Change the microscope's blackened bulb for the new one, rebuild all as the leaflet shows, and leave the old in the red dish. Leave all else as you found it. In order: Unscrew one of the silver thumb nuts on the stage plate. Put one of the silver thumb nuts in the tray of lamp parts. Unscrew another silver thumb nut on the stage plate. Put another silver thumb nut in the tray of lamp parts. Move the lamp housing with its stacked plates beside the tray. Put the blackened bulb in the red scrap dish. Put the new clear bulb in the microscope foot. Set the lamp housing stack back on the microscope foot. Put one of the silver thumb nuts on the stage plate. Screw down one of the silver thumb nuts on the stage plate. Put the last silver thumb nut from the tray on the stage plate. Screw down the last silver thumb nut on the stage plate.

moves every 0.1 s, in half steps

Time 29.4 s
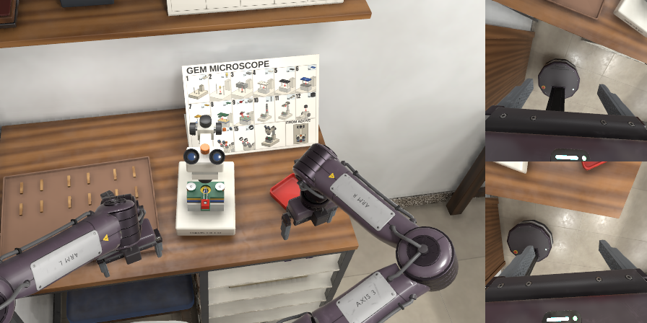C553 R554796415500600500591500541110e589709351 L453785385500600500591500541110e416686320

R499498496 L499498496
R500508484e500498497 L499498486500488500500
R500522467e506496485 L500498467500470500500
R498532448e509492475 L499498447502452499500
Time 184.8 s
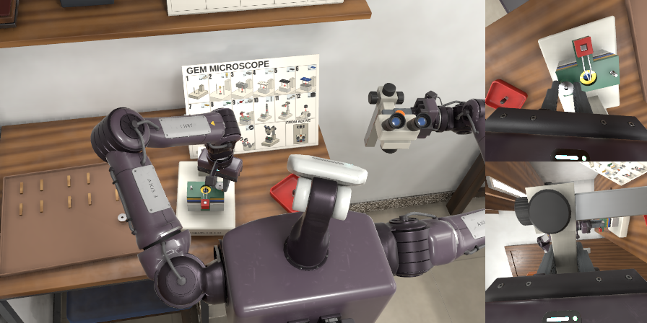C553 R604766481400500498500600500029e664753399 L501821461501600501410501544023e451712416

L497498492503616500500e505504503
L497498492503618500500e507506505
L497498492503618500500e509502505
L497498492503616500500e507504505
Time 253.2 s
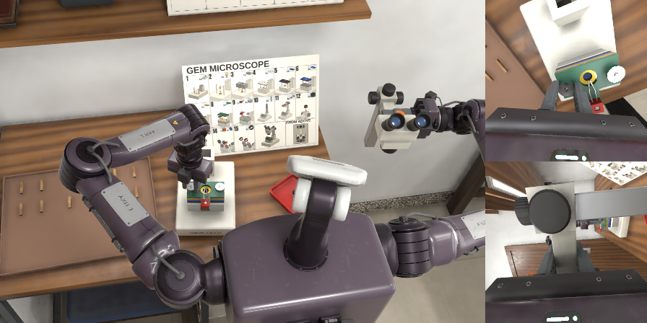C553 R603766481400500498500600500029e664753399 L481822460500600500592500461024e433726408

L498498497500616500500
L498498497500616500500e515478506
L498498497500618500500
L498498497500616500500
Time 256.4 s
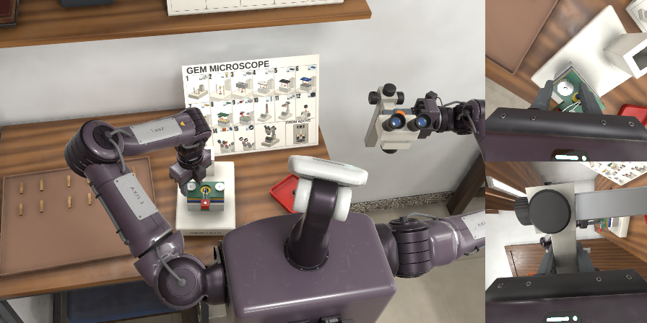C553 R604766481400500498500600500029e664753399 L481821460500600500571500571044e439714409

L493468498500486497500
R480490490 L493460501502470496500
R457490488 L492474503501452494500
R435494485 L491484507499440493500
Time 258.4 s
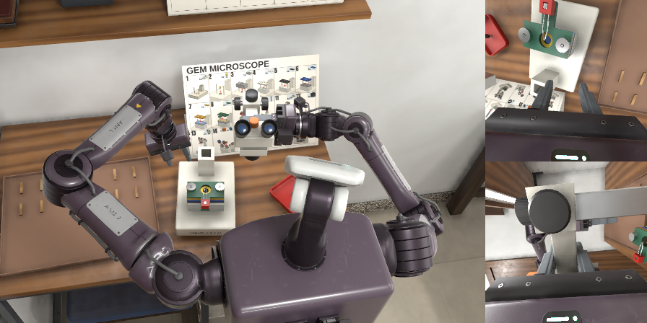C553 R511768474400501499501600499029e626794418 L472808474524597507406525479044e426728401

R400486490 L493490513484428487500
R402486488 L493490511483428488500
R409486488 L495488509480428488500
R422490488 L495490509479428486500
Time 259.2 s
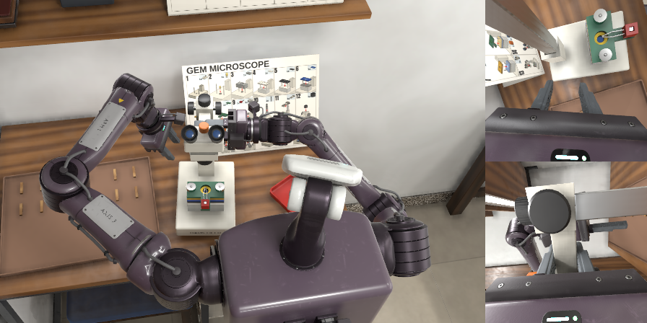C553 R484771472400501498501600500029e606797425 L468805481535593511484517403044e424733401

L497488510477436487500e509502511
L496490508479442486500
L497494505484456490500
L498494501489470493500
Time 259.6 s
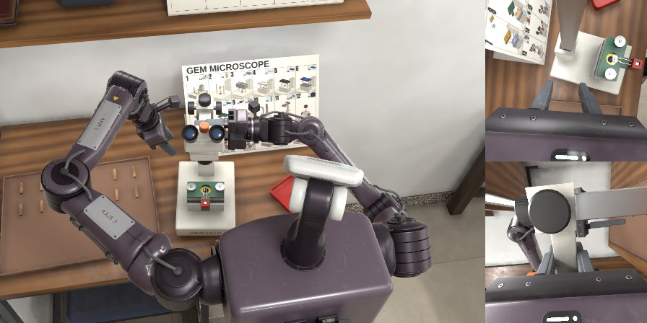C553 R484771472400501498501600500029e606797425 L467804483539591512524502403044e424734401

R502490496 L502496499493484498500
hold
hold
hold
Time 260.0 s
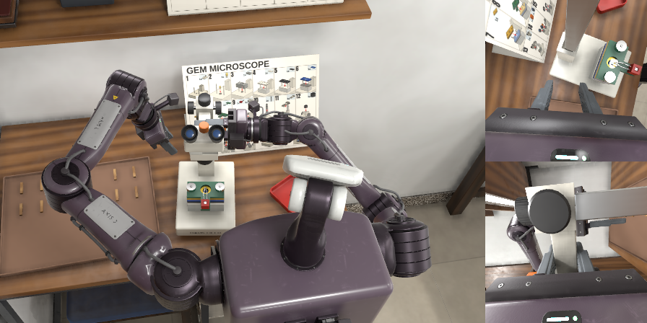C553 R484771472400501498501600500029e606797425 L467803484539591511528500404044e425735402

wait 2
L506496495
R503492498 L509496495
hold
R505492496
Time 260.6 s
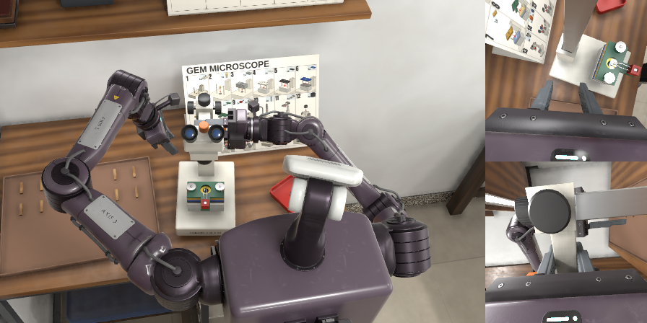C553 R483771472400501498501600500029e606797425 L467803484539591511528500404044e425735402

hold
hold
R503492498
R504494502
R504498505
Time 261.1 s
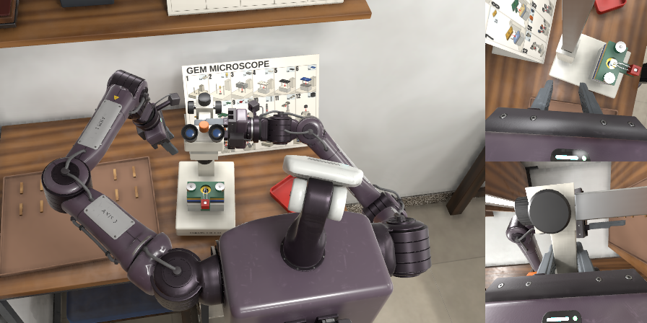C553 R484771473400501498501600500029e606796425 L467803484539591511528500404044e425735402

R503498500
R503500498
R503500495
R503500495
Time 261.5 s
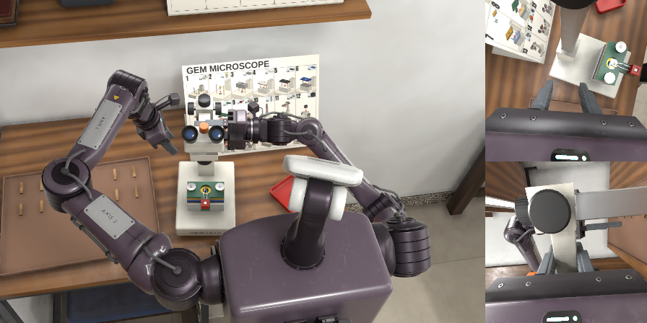C553 R483773473400501498501600500029e606797425 L467803484539591511528500404044e425735402

R505498496
R505500496
hold
hold
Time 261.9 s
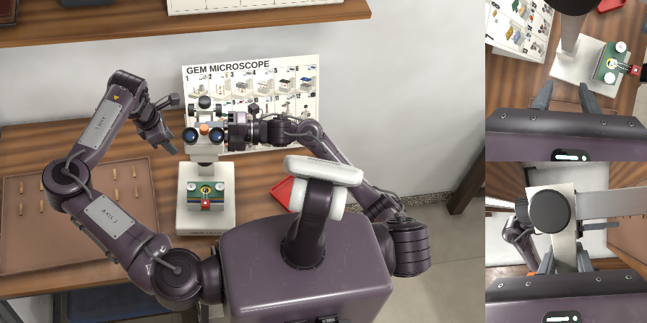C553 R484774473400501498501600500029e606797424 L467803484539591511528500404044e425735402

hold
hold
R504506502
R502520506
R504538505
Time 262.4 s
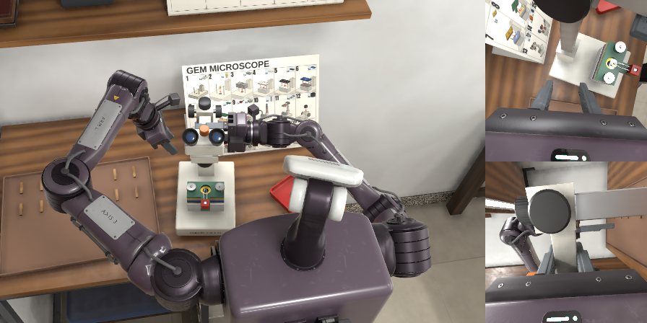C553 R484776474400501498501600500029e606798424 L467803484539591512528500404044e425735402

R504546502
R504554499
R504552502e503502498
R504538502
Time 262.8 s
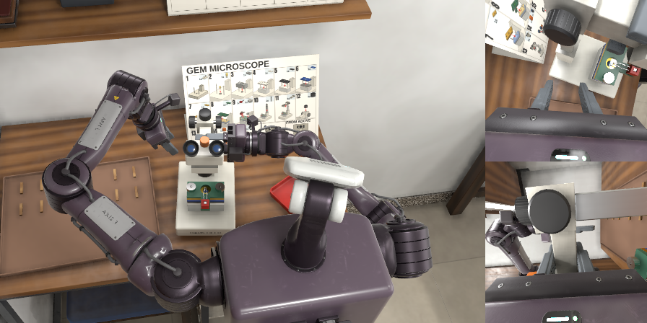C553 R484787474400500499500600500029e607800421 L467803483539591512528500404044e425735402

R504524502
R503518500
R503514500
R503508500
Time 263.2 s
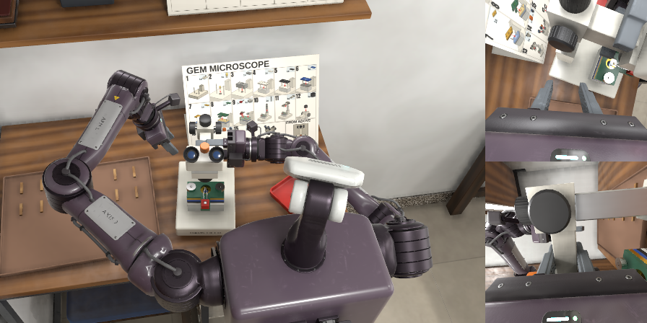C553 R484793474400500499500600500029e607801420 L467803483539591512528500404044e425735402

hold
hold
R503494498498500501500
L503498498
hold
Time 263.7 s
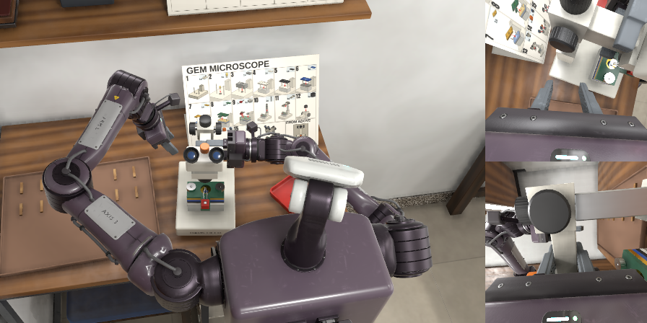C553 R484794474400500499500600500029e607801420 L467803484539591511528500404044e425735402

hold
R503492495
hold
hold
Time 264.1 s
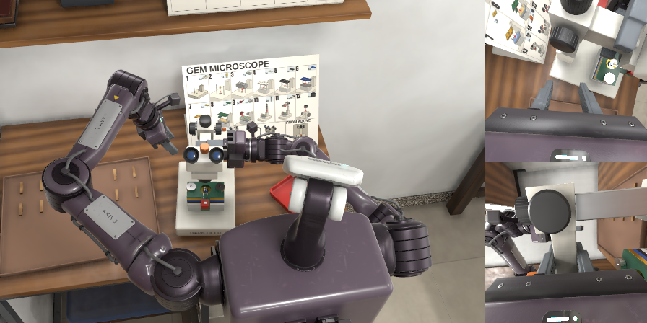C553 R484794474400500499500600500029e607801420 L467803484539591511528500404044e425735402

hold
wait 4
R503496498500500500530
hold
hold
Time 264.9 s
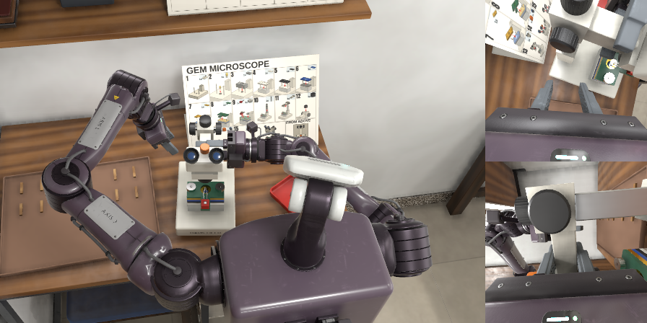C553 R484794473400500499500600501034e607801420 L467803484539591512528500404044e425735402

hold
hold
hold
R504504499 L502498496
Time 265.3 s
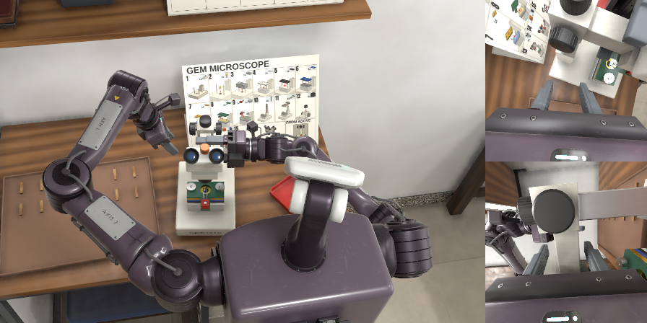C553 R484793473400500499500600500059e607801420 L468803483539591512528500404044e425735402

R520504500 L493494475e486492483
R538504500 L482490451e471490459
R557500498 L474488434e468492449
R570498498 L471488431
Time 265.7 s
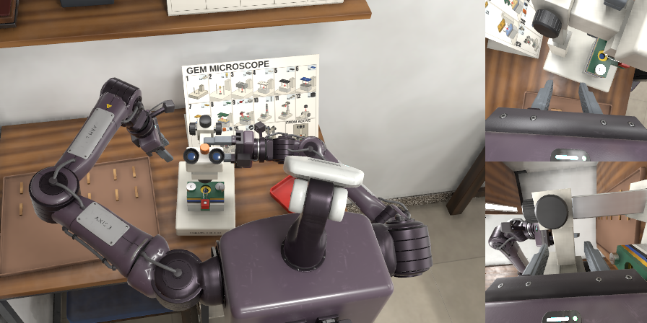C553 R491794474400500499500600500059e612801418 L464802475539591512528500404044e419733393

R583498498 L477490442
R590498501500498500500 L485494458
R585498502 L493496478
R575498502
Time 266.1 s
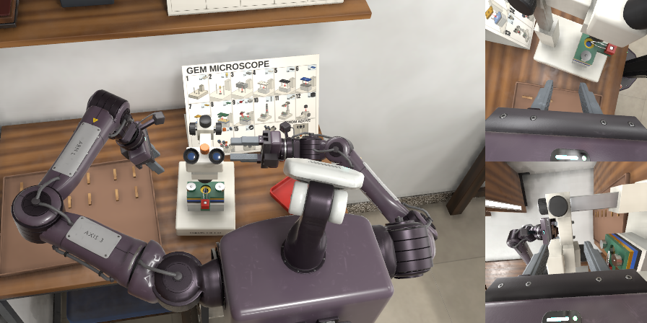C553 R509794474400501498501600500059e625799414 L459801466539591512528500404044e415734385

R560498501
R544498498
R523498497
R508498497
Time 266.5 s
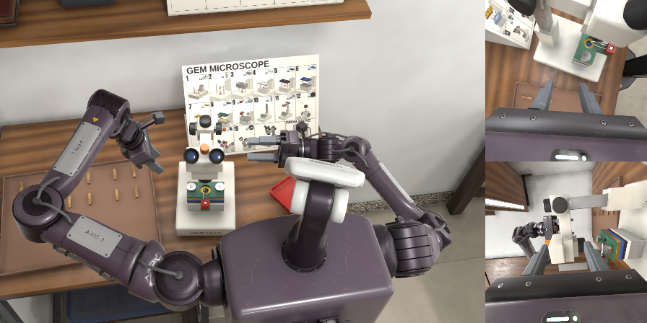C553 R519794474400500498500600500059e631797411 L459801466539591512528500404044e415734385

hold
hold
hold
hold
R502500499
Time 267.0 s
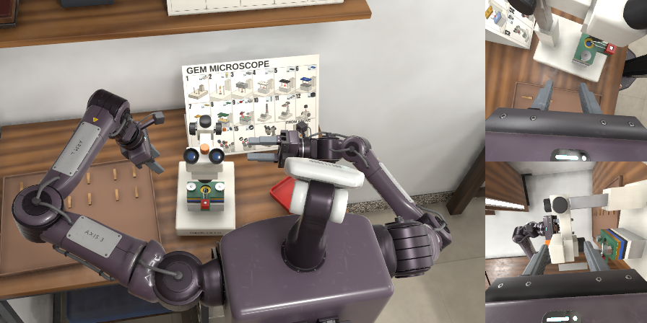C553 R519794475400500498500600500059e631797411 L459801466539591512528500404044e415734385

L502498499
R500500497
hold
hold
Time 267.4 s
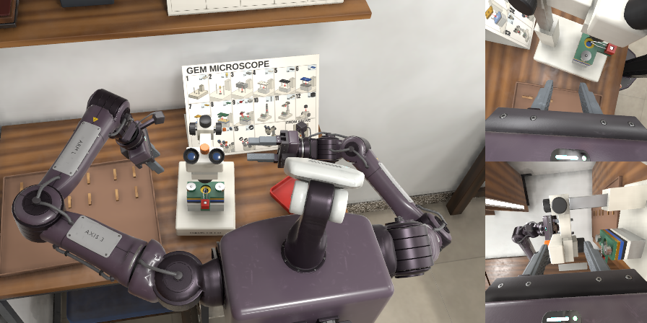C553 R519794475400500498500600500059e630797411 L459801466539591512528500404044e415734385

hold
hold
hold
hold
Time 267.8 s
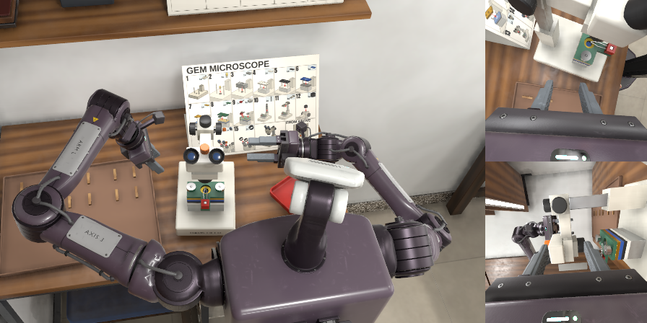C553 R519794475400500498500600500059e630797411 L459801466539591512528500404044e415734385

hold
hold
hold
hold
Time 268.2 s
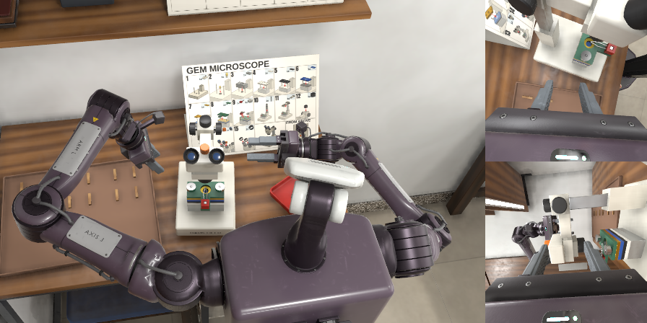C553 R519794475400500498500600500059e630797411 L459801466539591512528500404044e415734385

done
